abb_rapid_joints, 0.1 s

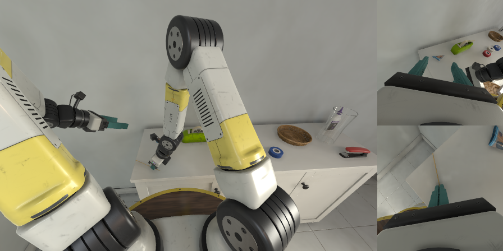R joints -32 42 -5 132 145 18 4, 482 141 16, 24 40 -88, 86 -51 0, 1. L joints 40 9 3 130 72 49 44, 544 273 248, 63 -52 -57, -64 -77 0, 70. Camera -31 11 626, 82 -7 -57, -8 -100 1
T_ROB_R: MoveAbsJ [-32.0,41.9,-5.2,132.1,145.1,17.6,3.7], vmax, fine, tool0;
T_ROB_R: g_MoveTo 1.3;
T_ROB_L: MoveAbsJ [40.3,9.1,2.5,129.9,71.8,49.3,44.0], vmax, fine, tool0;
T_ROB_L: g_MoveTo 69.8;

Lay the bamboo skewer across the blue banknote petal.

T_ROB_R: g_MoveTo 0.0;
